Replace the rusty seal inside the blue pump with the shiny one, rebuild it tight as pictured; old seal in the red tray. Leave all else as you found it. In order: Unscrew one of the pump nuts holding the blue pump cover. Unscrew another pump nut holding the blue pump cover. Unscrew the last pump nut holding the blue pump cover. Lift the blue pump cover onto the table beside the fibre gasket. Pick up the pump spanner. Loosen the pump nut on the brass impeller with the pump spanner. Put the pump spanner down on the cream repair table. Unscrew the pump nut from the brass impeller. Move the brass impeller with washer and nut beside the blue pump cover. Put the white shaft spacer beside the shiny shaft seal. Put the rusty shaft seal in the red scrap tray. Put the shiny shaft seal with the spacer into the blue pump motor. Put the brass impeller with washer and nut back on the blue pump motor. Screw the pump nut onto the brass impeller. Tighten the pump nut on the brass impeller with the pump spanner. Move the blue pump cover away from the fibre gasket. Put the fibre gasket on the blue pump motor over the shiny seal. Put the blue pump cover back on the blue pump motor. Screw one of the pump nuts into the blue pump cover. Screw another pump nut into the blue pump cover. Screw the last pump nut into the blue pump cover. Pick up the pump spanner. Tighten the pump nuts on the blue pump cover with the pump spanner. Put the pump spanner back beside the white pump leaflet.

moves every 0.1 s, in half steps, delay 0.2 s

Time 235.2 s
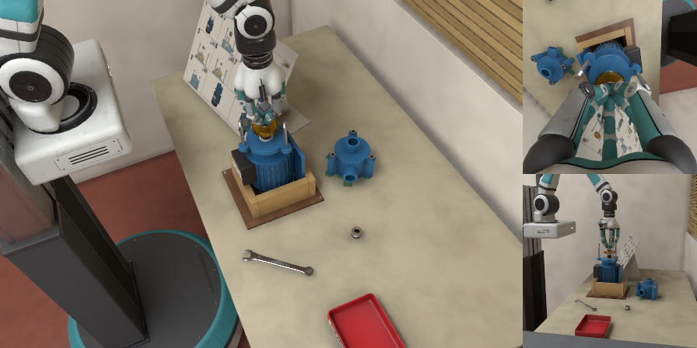C552 R485677430500600500426500567006t500489647i511497647m507509647r493510647l489497647e416540421

R499504498500440500500r503498499
Rl505500498
hold
Rr503497498
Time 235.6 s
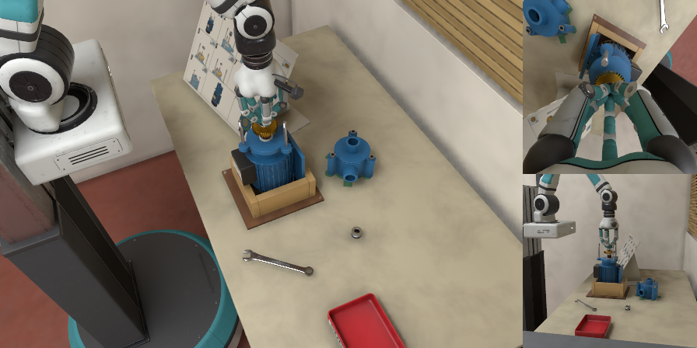C552 R485677430500600500400500510006t500489647i512496647m506509646r492510647l489497646e415540421

R499498498
R497480497r504497498
R497462497500502500500t500499499i501500500m500499499r501500499l500499500
R499460498500510500500t500495499i504499499m503505500r497504499l495498500
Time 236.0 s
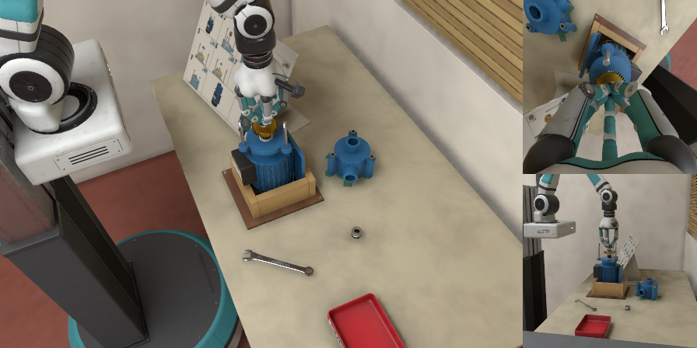C552 R484677430500600500400500509006t500489647i512496647m507508646r493509647l490497646e415540421

R499468498500522500500t500491500i507498499m505508500r495507499l491497500
R500474500500536500500t500489500i510497500m506510501r493509500l489497500
R500478500500542500500t500488501i511496501m507511501r493510501l488496501
R499486498500536500500t500488501i512496501m507510501r492510501l488496501
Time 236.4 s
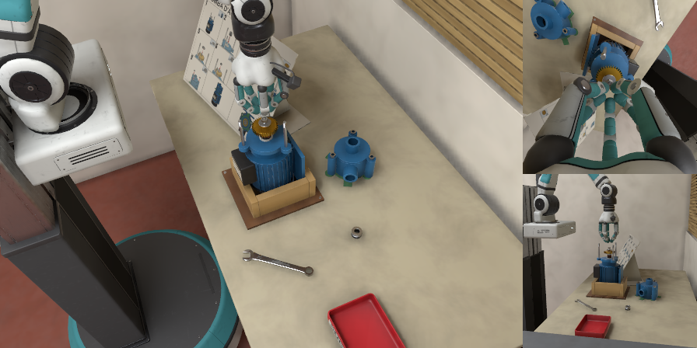C552 R484669430500600500402500520017t500483646i516495646m510513646r491513646l485495646e410539420

R499490498500524500500t500489500i512496500m508510500r493510500l488496500
R499494498500514500500t500489500i512496500m508510500r493510500l488496500
R498496500500508500500t500489500i512496500m508510500r493510500l488496500
Rt500489500i511497500m507509500r493509500l489497500
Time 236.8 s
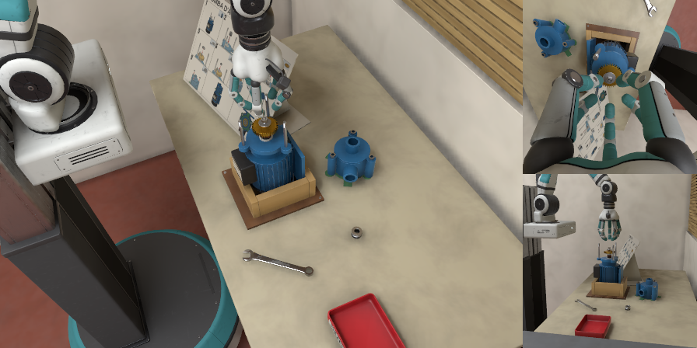C552 R484666430500600500409500542046t500468647i529490647m518525647r482525647l471490647e407538419

R499498498
Ri504499500l496499500
Rm501502500
hold
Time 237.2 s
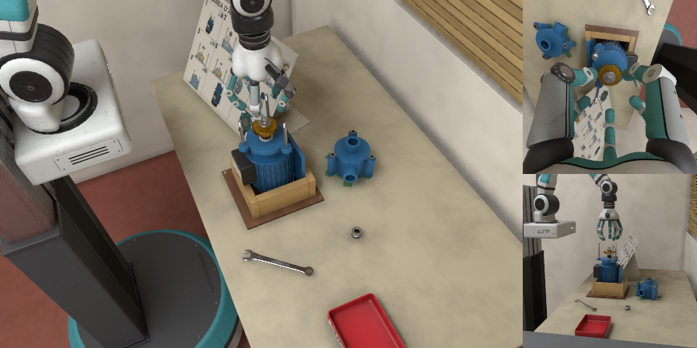C552 R484666430500600500410500544070t500456647i541487647m525534647r475534647l459487647e407538420

hold
R500506500500520500500
R500514500500540500500
R498516500502550500500
R498518500502548500500
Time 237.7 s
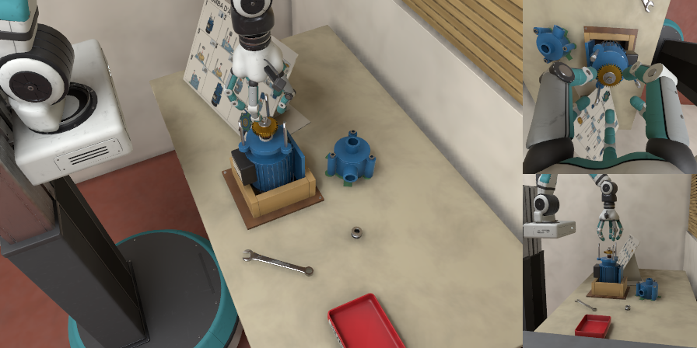C552 R484667430500600500415500553072t500456647i542487647m526536647r474535647l459487647e408538420

R498528500500532500500
R498540500500516500500
R498550500
R499552498
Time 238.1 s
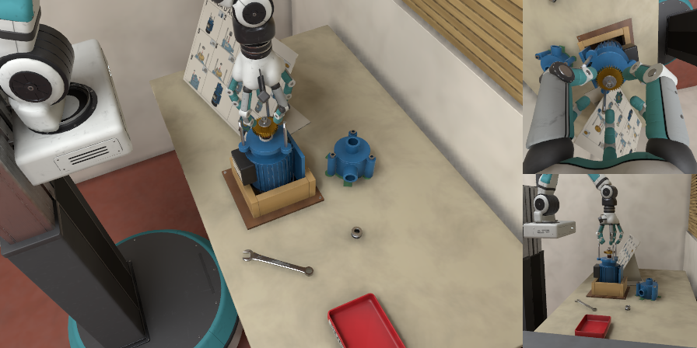C552 R484673431500600500434500575072t500456647i542487647m526536647r474535647l459487647e411539420

R499542498
R499528498
R498516500
R498510500t500502500i498500500m499499500r501499500l502500500
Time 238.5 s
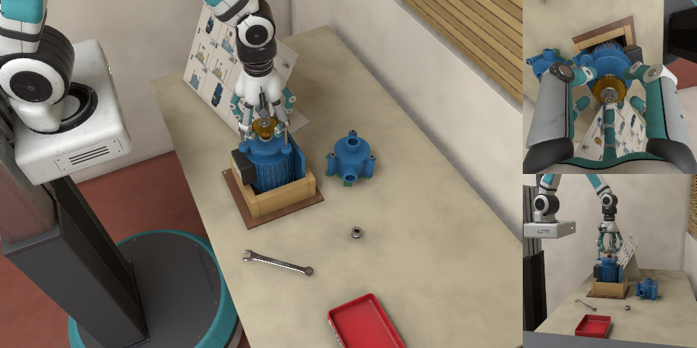C552 R484683431500600500435499576072t500456647i542487647m526536647r474535647l459487647e419542421

Rt500505500i495501500m497496500r503496500l505501500
Rt500505500
R500498498t500505500i495502500m497496500r503496500l505502500
Rt500505500i495502500m497496500r503496500l505502500
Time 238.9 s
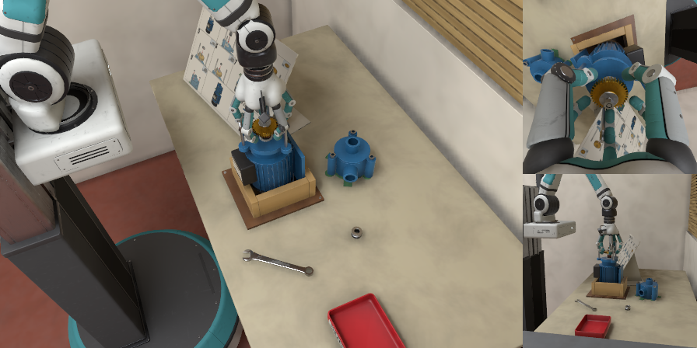C552 R484685431500600500435500576066t500459647i539487647m524534647r476533647l461487647e421543421

Rt500505500i495502500m497496500r503496500l505502500
Rt500505500i495502500m497496500r503496500l505502500
Rt500500499i500500499m497496500r502496500l501500500
Rt500503499i496501499m498497499r502496499l504501499
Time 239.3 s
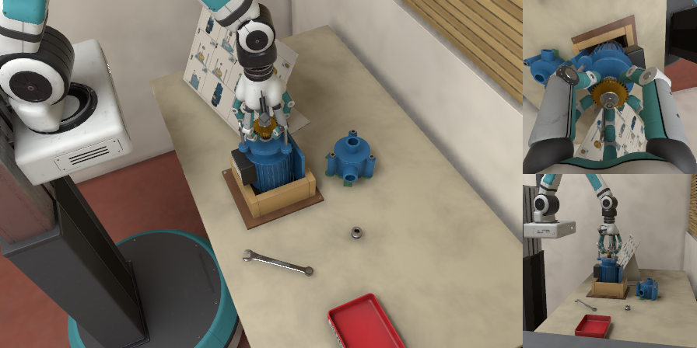C552 R484685431500600500435500576056t500464647i535489647m521529647r479530647l466489647e421543421

Rt500508497i489503496m494491496r506491496l511503496
Rt500514496i482506493m490486493r510486493l518506493
Rt500515495i480506492m489485492r511484492l519506492
Rt500514495
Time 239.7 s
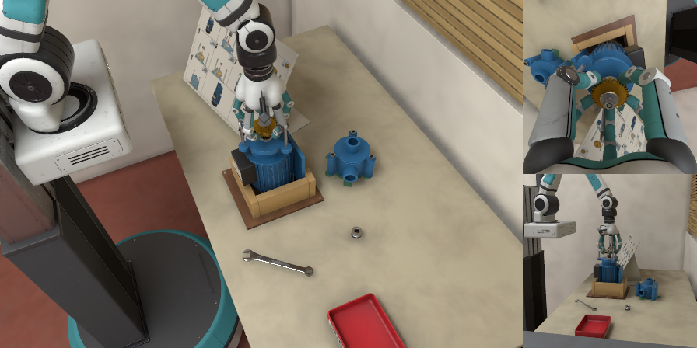C552 R484685431500600500435500576054t500465647i533489647m521528647r480528647l467489647e421543421

hold
Ri482506493
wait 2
R498488500
R498478500
R498482500
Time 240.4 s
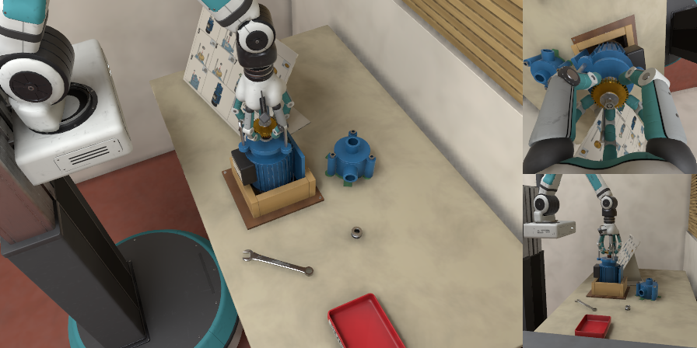C552 R484685431500600500435500576053t500466647i533490646m520528646r480528646l467489647e421543421

hold
hold
R499480498
R499462498
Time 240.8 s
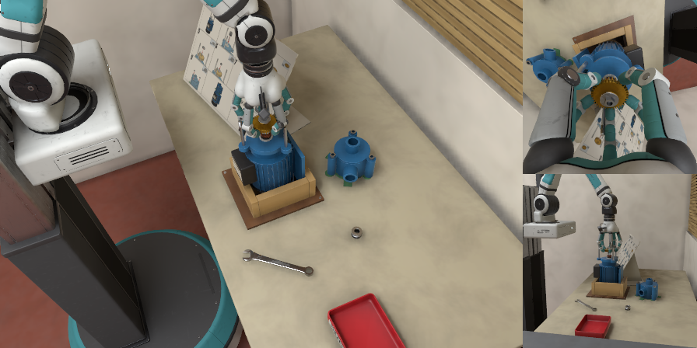C552 R484682431500600500435500576053t500466647i533490646m520528646r480528646l467489647e419542421

R498442500
R500432500
R508440500
R522460503
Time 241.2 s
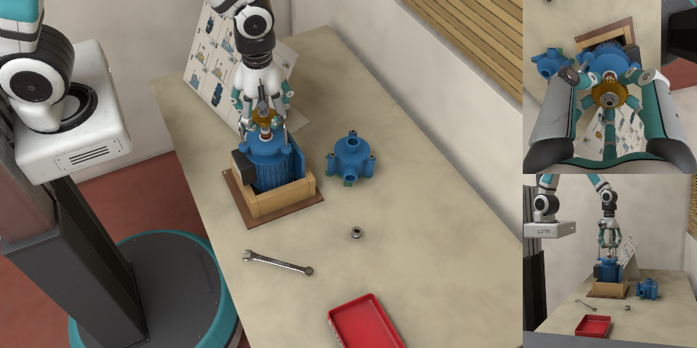C552 R484675431500600500435500576053t500466647i533490646m520528646r480528646l467489647e414540420

R549480510i482505493r510485493l518507492
R572498516
R584518519
R584536521
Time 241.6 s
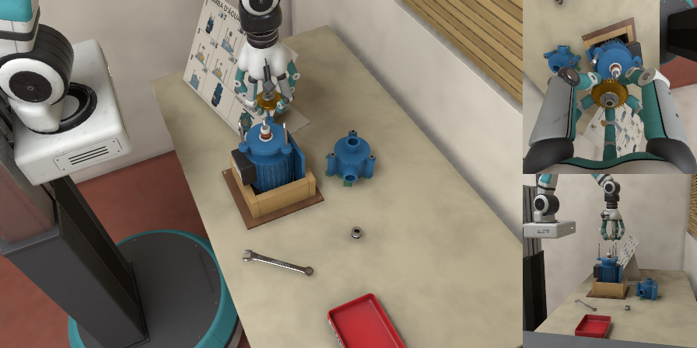C552 R490666432500600500435500576053t500466647i533490646m520528646r480528646l467489647e412539420

R576552519
R570564517
R567568514
R567568514
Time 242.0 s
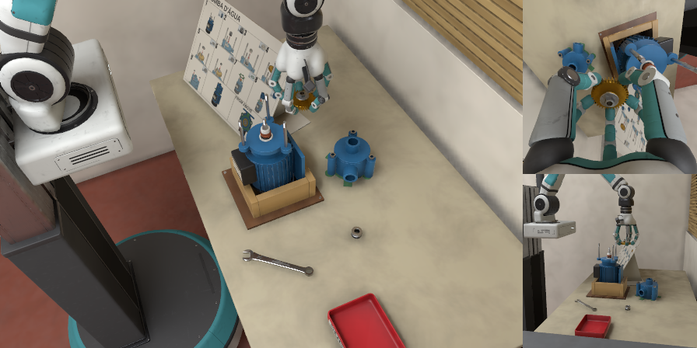C552 R508674437499600500435499576053t500466647i533490646m520528646r480528646l467489647e430547424

R566566516
R566566516
R563564513
R557558512
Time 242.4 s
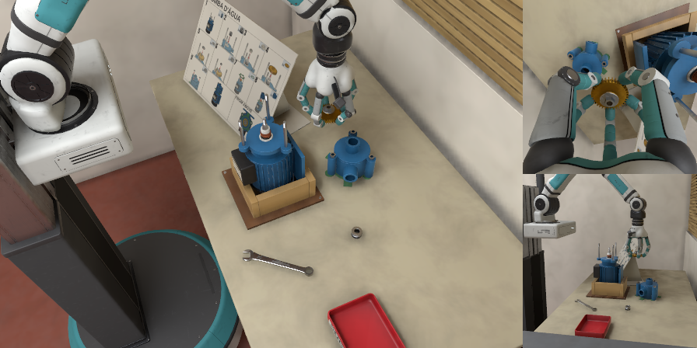C552 R523689440499600500435499576053t500466647i533490646m520528646r480528646l467489647e446560427

R543542511
R527526507
R516514504
R508506500
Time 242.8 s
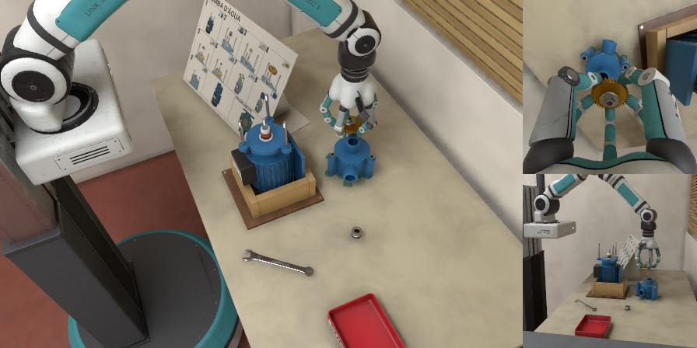C552 R535702444499600500435499576053t500466647i533489646m520528646r480528646l467489647e458574429

hold
hold
R498498500
hold
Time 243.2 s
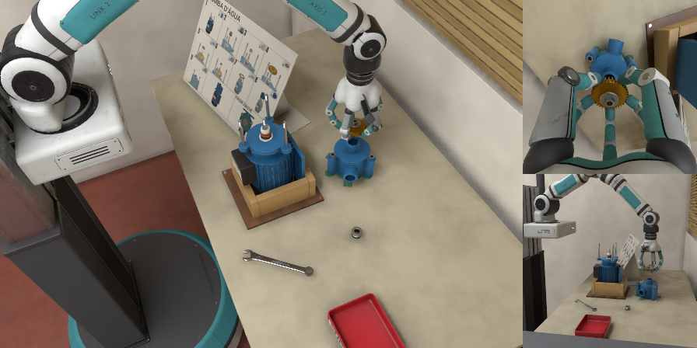C552 R537704444500600500435500576053t500466647i533489646m520528646r480528646l467489647e459577430

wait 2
R498522500
R500548500
R500552500
R500540500498500500500
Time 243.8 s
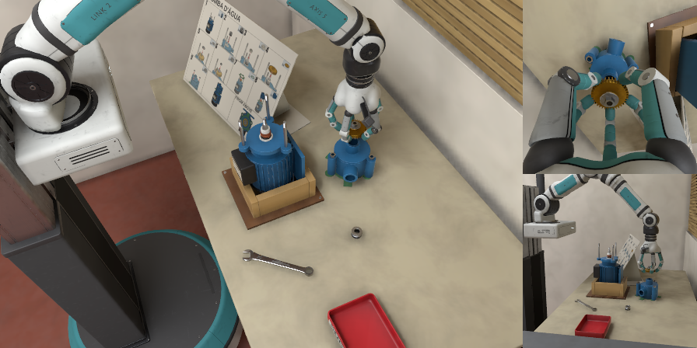C552 R537708444500600500435500576053t500466647i533490646m520528646r480528646l467489647e460578430

R496524499
R496514499t500510496i486503495m492489495r507488495l514505494
Rt500503499i495501499m497496499r503496499l505502499
Rt500499500i501500500m500501500r500501500l499500500
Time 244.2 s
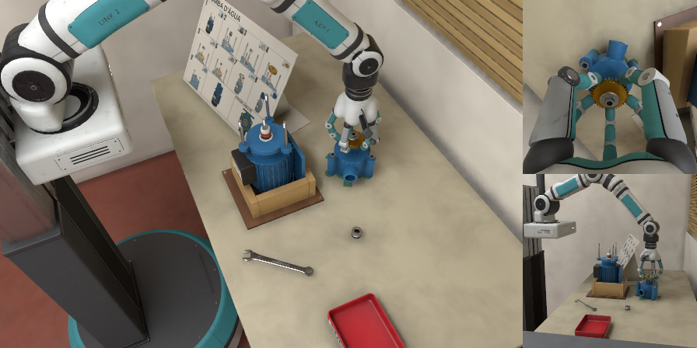C552 R538716444500600499435500576053t500466647i533489646m520528646r480528646l467489647e463584431

hold
Rt500499500m500500499r499500500
Ri500500499m500500499r499500500l499500500
Rt500497500i502499500m502502500r498502500l497499500
Rt500494500i507498500m504506500r496506500l493498500
Rt500493500i508497500m505507500r495506500l493497500
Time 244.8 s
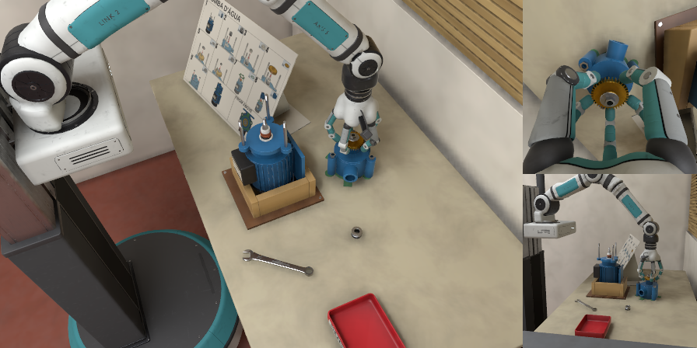C552 R537716444500600499435500576057t500463647i535489647m522530646r479530647l465489647e464584431

Ri505498500m503504500r497504500l495498500
hold
hold
hold
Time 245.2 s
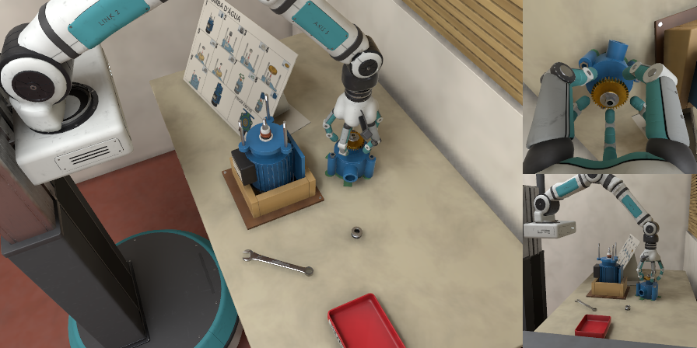C552 R538716444500600499435500576072t500456647i542486647m526535646r475536647l458486647e464584431

hold
R499476498t500498500i502499500m501501500r499501500l499500500
R497452497t500502500i498501500m499499500r501498500l502501500
R483440496t500506500i495502500m497496500r503495500l506502500
R465440491t500510500i491503500m495493500r505492500l509503500
R446428487500498500500t500511500i489503500m494491500r506491500l511504500
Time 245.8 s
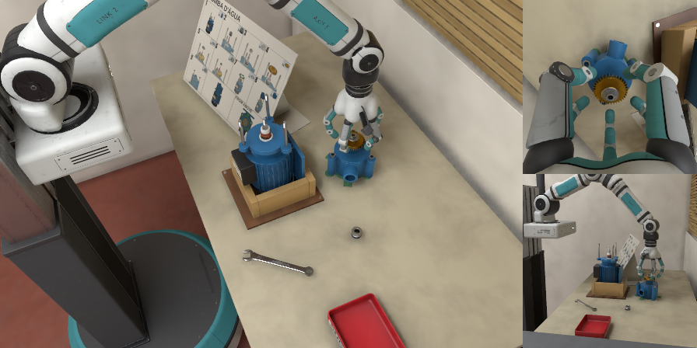C552 R538711444500600499435500576072t500455647i542486647m526536646r474536647l458486647e462581430

R429416480t500511500i489504500m493491501r507490500l511504500
R421410478t500506500i490503500m493491501r505494500l506502500
R419410478t500506500i495502500m497496500r504495500l506502500
R419408478i496501500m497496500r503497500l504501500
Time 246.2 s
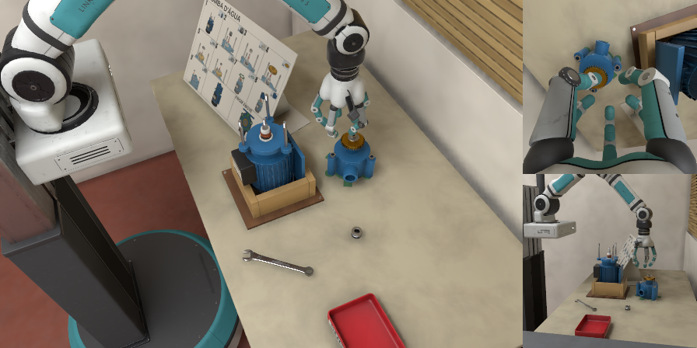C552 R527696442501600500434501575050t500468647i531490647m520527647r480527647l469490647e451566428

R417410477t500505498i495502497m497495497r504495497l507502497
R409420476t500501500i498501500m499498500r501499500l502500500
R403434474l501500500
R407454475r499501501
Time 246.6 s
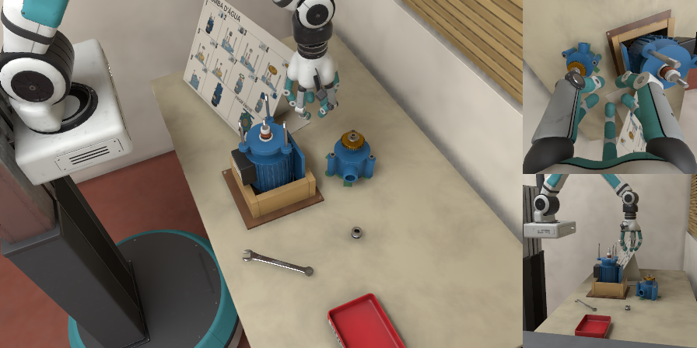C552 R509677437501600500434501575036t500474647i525492646m515521647r485521647l475492647e432549424

R419474478
R440488483
R462496488
R479498493
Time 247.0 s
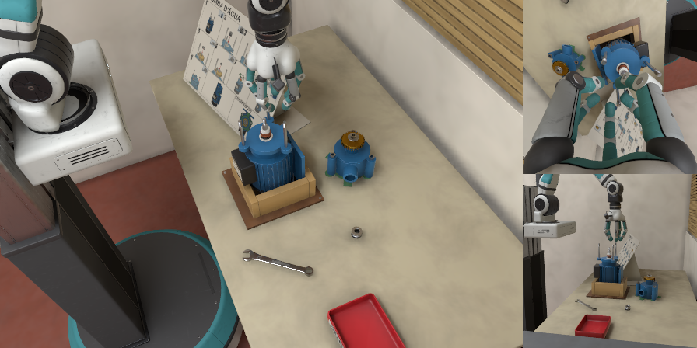C552 R490667432501600500434501575036t500474647i524492647m515521647r485521647l476492647e412539421

R486500497
hold
hold
R499498498
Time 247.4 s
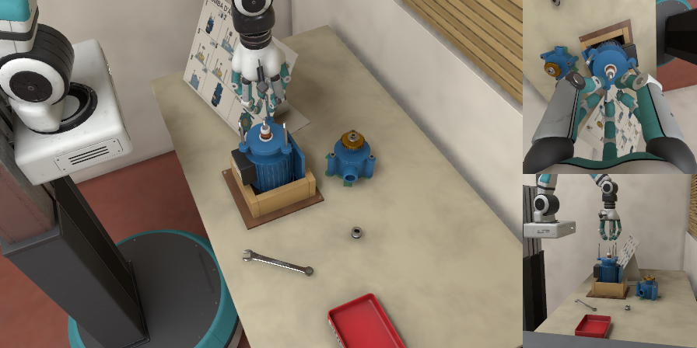C552 R484667431500600499434501575036t500474647i524492647m515521647r485521647l476492647e408538420

hold
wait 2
R500528498502502500500
R501556496
R499570496
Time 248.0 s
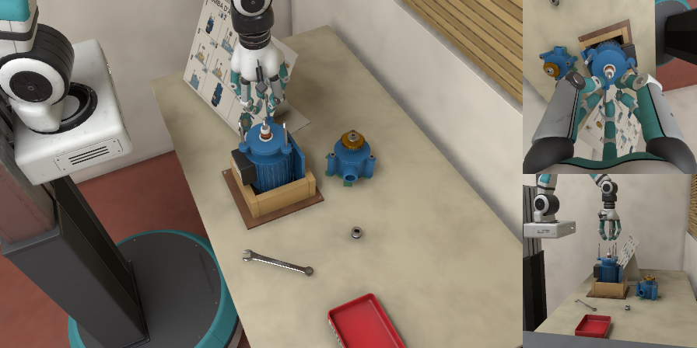C552 R484667431500600500434500575036t500474647i524492647m515521647r485521647l476492647e407538420

R499568498
R499554498
R499536498
R499520498
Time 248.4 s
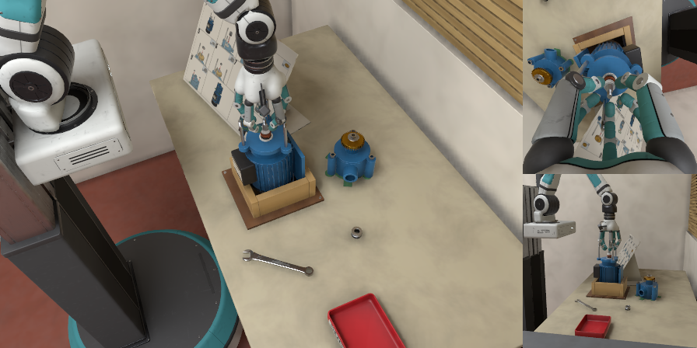C552 R484682431499600500435499576036t500474647i524492647m515521647r485521647l476492647e418541421

R498512500
hold
hold
Rt500503500i498500500m498498500r500498500l502501500
